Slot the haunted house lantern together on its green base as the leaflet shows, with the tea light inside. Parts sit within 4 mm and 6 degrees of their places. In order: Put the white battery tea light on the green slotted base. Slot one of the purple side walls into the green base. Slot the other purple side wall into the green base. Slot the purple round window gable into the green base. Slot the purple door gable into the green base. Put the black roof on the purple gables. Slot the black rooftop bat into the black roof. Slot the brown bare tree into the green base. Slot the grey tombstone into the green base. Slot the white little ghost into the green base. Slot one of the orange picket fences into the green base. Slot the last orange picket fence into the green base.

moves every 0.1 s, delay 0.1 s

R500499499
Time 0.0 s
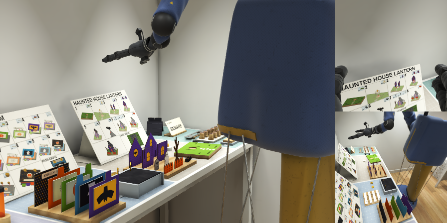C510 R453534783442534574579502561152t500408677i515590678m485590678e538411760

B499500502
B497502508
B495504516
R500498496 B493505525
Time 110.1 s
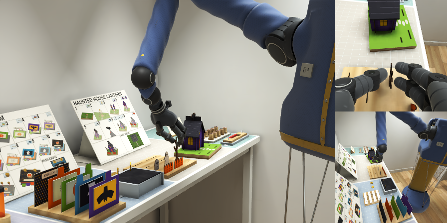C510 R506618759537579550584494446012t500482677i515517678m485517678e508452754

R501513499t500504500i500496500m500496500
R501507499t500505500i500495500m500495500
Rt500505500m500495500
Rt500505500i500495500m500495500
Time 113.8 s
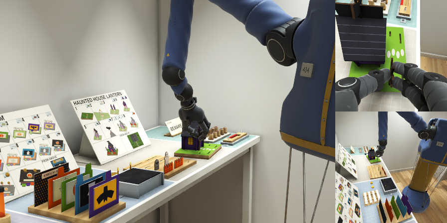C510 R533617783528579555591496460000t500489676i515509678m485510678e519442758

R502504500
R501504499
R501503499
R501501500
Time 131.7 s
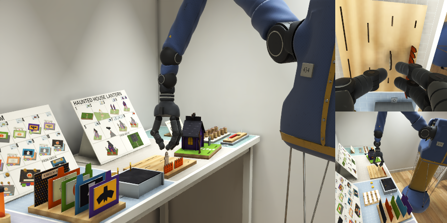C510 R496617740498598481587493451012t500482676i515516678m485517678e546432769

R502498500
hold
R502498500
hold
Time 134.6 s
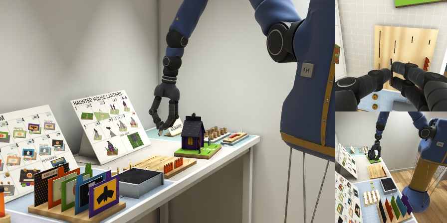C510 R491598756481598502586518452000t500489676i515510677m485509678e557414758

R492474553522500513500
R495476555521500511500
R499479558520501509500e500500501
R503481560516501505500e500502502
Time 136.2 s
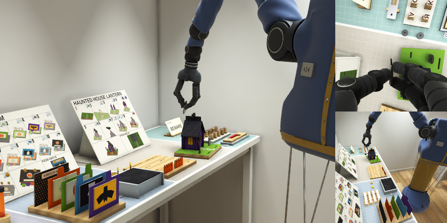C510 R521591830489599509592514464000t500489676i515510677m485509678e570415765

R526547502480499492500
R516550501488499495500
R506547499495499498500
R502534498
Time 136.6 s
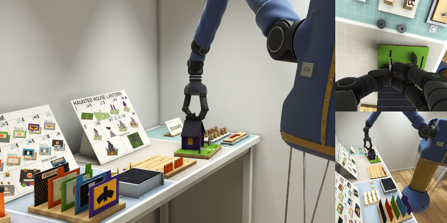C510 R532611831500598482593494465000t500489676i515510677m485509678e566434780

R501522498
R501510499
hold
hold
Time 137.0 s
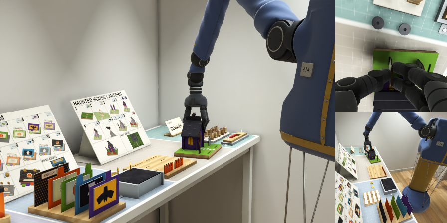C510 R532622831500598480594493465000t500489676i515510677m485509678e564443785

hold
R500501499
R500503498501499501500
R500504498
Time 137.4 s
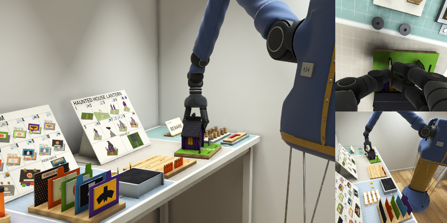C510 R532623831500598481594493465000t500489676i515510677m485509678e563443785

R500504499
R501503499
R501502499
R501501499
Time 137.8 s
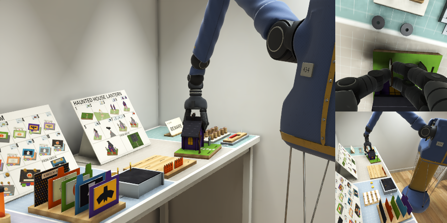C510 R532625831500598481594494466000t500489676i515510677m485509678e563444785

R501501499
R501501499
R500501499
R500502500
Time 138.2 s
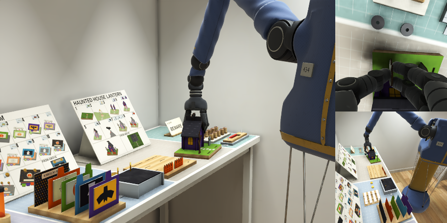C510 R532626830499598481594494466000t500489676i515510677m485509678e563445786

R501502499
R501499499
hold
hold
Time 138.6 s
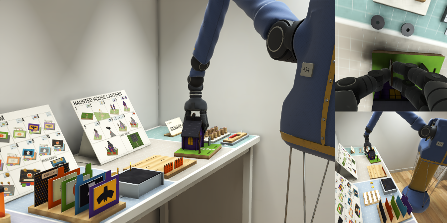C510 R532627831500598481594494466000t500489676i515510677m485509678e563446786

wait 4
Ri500491496
R501500499
R501502499
R501504500
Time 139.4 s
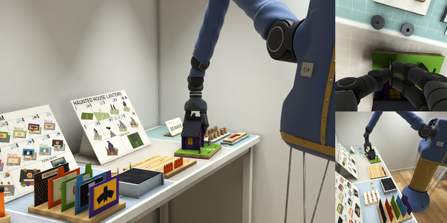C510 R532627830500598481594494466000t500489676i515510677m485509678e563446786

R500503500
hold
hold
hold
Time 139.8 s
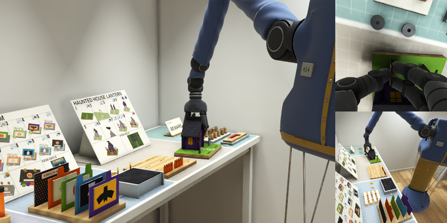C510 R532628831500598481594494466000t500489676i515510677m485509678e562447787

Rt500508497i500494498m500493498
R501498499t500502499i500498499m500498499
Rt500499500i500501500m500501500
Rt500498500i500502500m500502500
Rt500497500i500503500m500503500
Rt500496500i500504500m500504500
Rm500504500
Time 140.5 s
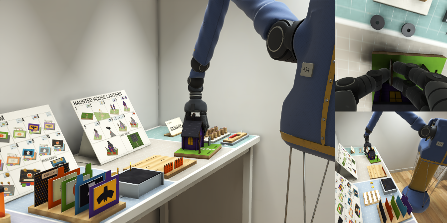C510 R532628830499598481594494466003t500486676i515512678m485511678e562447787

Ri500503500m500504500
Rt500498500m500503500
hold
hold
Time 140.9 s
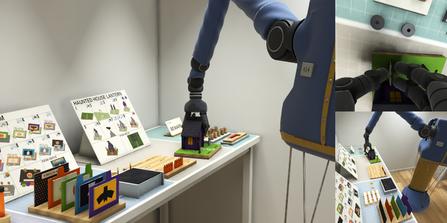C510 R532628830499598481594494466011t500483676i515516678m485516678e562447787

hold
R501496499i500501500
R501487499
R501477499
R501465499
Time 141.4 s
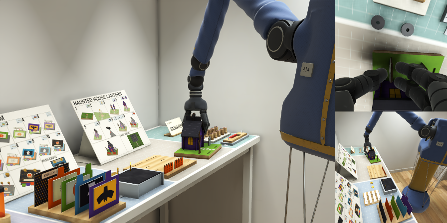C510 R532625831499598482594494466012t500482676i515517678m485517678e563445786

R500454500
R500445500
R499442498502500500500
R494445497510501503500
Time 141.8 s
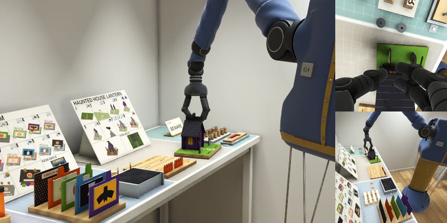C510 R532605831499598482594495466012t500482676i515517678m485517678e566432778

R489452495517502505500
R486466492520502507500
R485478490521502508500
R484487489521502509500
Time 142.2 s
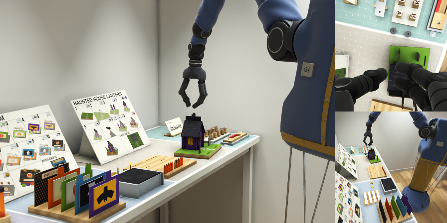C510 R527588829491599507593511464012t500482676i515517678m485517678e571413764

R483491486521502510500
R482495481521502511500
R480498474520502512500
R477502462515501513500
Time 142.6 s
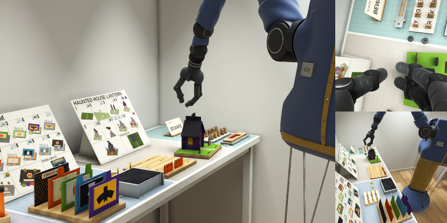C510 R518585823478590537588535468012t500482676i515517678m485517678e571406756

R476506451509501511500
R479510445503501508500
R483512443498501506500e483510505
R489513442495501504500e484509504
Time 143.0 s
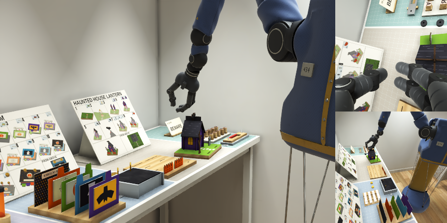C510 R508588803467582547582550471012t500482676i515517678m485517678e566408756

R493513442493500502500e485509504
R496513442490500499500e488507503
R499514442487501496500e488506501
R500515442484501492500e488505499
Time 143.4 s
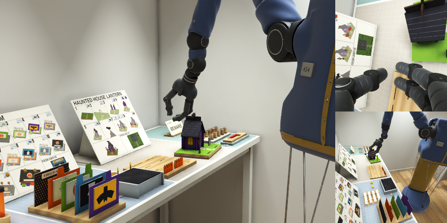C510 R505594778467586538581547464012t500482676i515517678m485517678e559410755

R501516443482501489500e491509505
R503517444481501486500e499518520
R505519446482501484500e492524522
R506524448483502483500e475528516
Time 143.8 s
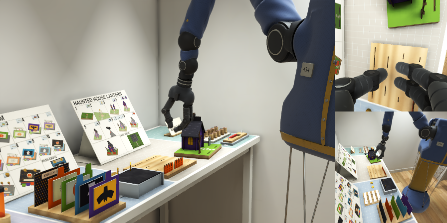C510 R506602753483597515586523454013t500482676i515517678m485517678e556413757

R505528451485502483500
R504532463490501486500
R503533477494501491500
R503527490
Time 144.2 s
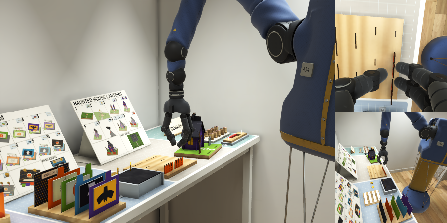C510 R508615735504600498587496450013t500482676i515517678m485517678e543426763

R502518498
R502508499
R502502498500500500500
hold
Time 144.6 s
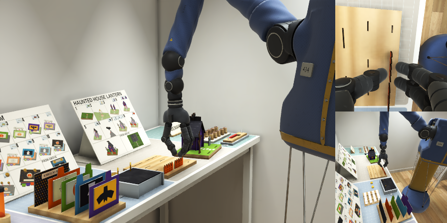C510 R509622733506600497586493450013t500482676i515517678m485517678e538435767

hold
R501507500e494509503
R501515501
R501517501
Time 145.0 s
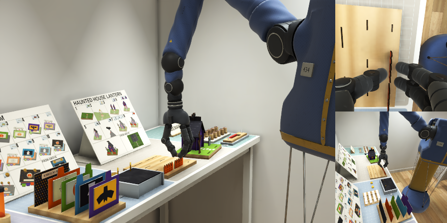C510 R509624733506600497586493450013t500482676i515517678m485517678e536437767

R501513500t500504500i500497500m500496500
R502507499i500496500m500495500
R502502498t500504500m500495500
Rt500504500i500496500m500495500
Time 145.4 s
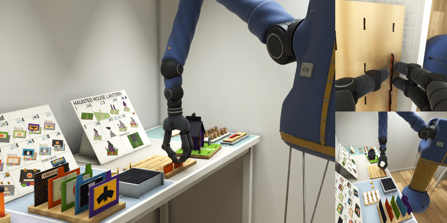C510 R509630733506600497586493450006t500485676i515514678m485513678e534443770

Rt500504500i500496500m500495500
Rt500504500i500496500m500495500
Rt500499500i500496500m500500499
R501498500t500501500i500501500m500498499
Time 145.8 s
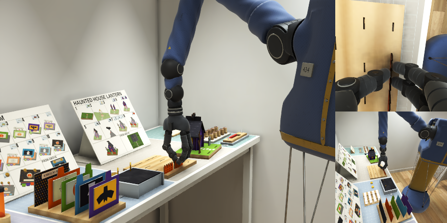C510 R509630733506600497586493450000t500488677i515511678m485510679e534443770

R501494500t500504498i500499499m500495498
R501489500t500508497i500497498m500493498
R501481499t500509496i500494498m500492497
R502474500i500495498
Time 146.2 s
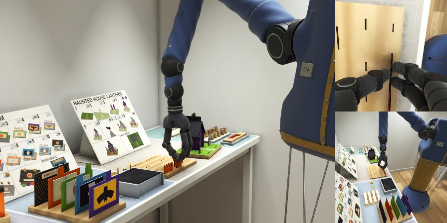C510 R508627733506600497586493450000t500488676i515511678m485509678e535441769

R506464505500500501500e519466486
R512458512501499503500e529458483
R522459525503498504500e539456485
R530465537504498505500e546462490
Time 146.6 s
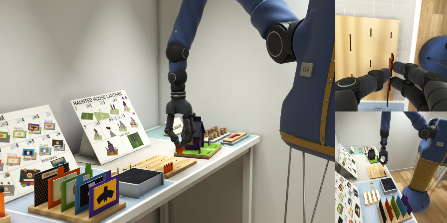C510 R512612737503600498587496451000t500489676i515511678m485509678e544426763

R534473545504498506500e547470494
R536480548504498505500e543478497
R536486550504498504500e538485500
R536489551504498503500e535490502
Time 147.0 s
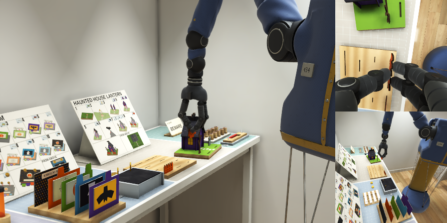C510 R525601757495600504588506454000t500489676i515511678m485509678e564412759

R536492552503498503500e532495505
R535494552503498502500
R535497552503497502500
R533501553503497503500
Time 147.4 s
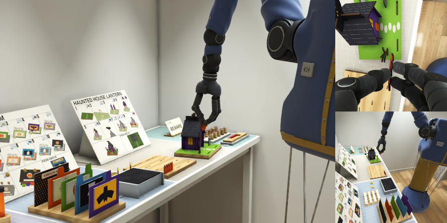C510 R540599779490599507589512457000t500489676i515511678m485509678e579407760

R532505554503497503500
R530510553502497503500
R526521549500497503500
R521531543499497504500
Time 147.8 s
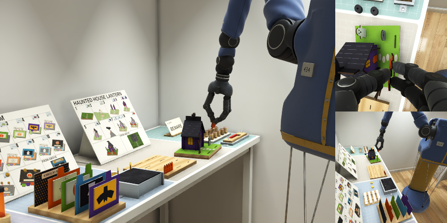C510 R553603803485598509591517462000t500489676i515511678m485509678e591411766

R513539528500498503500
R506540514501499502500
R501532503
R500521498
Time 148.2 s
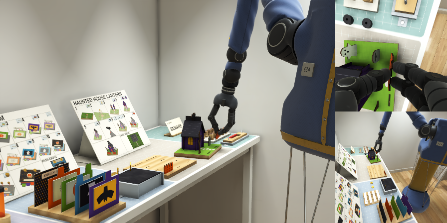C510 R558619814481598507591521464000t500489676i515511678m485509678e593426779

R500510498501500500500
hold
hold
hold
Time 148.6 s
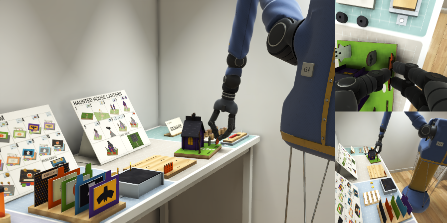C510 R558624813481598508591521464000t500489676i515511678m485509678e591431783

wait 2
R499498498
R498498498
hold
R500499499
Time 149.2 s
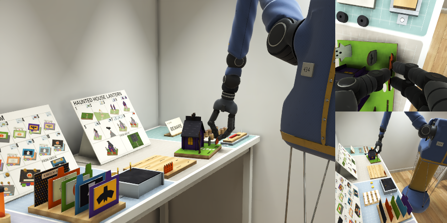C510 R558623813481598508591521464000t500489676i515511678m485509678e591431783

hold
hold
R500500499500499500500
R500502500501496500500
R499503500501495500500
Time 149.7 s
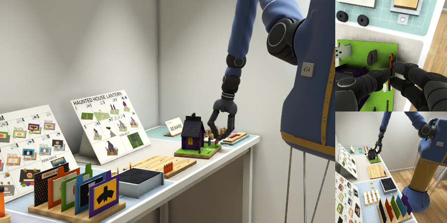C510 R558624813480598508591521465000t500489676i515511678m485509678e591432783

R499504499
R499504499
R499504499
R500503499
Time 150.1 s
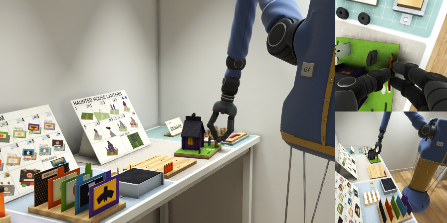C510 R557626813480598507593521469000t500489676i515511678m485509678e590433784

R500502499
R499500499
R498499500
R497499500
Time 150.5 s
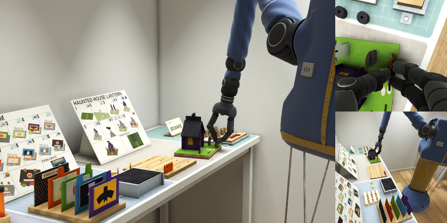C510 R557627813480598507593521469000t500489676i515510678m485509678e589435785

R497499500
R497500501499500500500
R496501501
R496502501i500494498m500494498
